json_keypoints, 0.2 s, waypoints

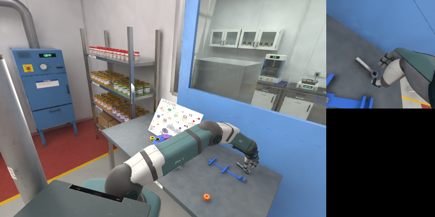R 582 -549 43, -1 1 -100, 67 -74 -1, 46, tips 15 17 124, 21 77 126, 4 77 126. Base. Camera -252 -176 729, 90 19 -40, 23 -97 5
{"arm": {"points": [582.4, -549.5, 163.2, 559.7, -524.5, 43.5, 604.0, -573.1, 43.0], "thumb": [14.6, 16.5, 124.3], "index": [21.1, 77.4, 125.8], "middle": [4.4, 77.3, 125.5]}, "base": [0.0, 0.0, 0.000]}

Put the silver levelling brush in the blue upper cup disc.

{"arm": {"points": [581.3, -550.1, 158.2, 560.0, -526.1, 38.3, 603.0, -573.2, 38.2], "thumb": [15.1, 19.3, 124.3], "index": [21.1, 74.5, 125.8], "middle": [4.4, 74.9, 125.5]}, "base": [0.5, 0.0, -0.001]}
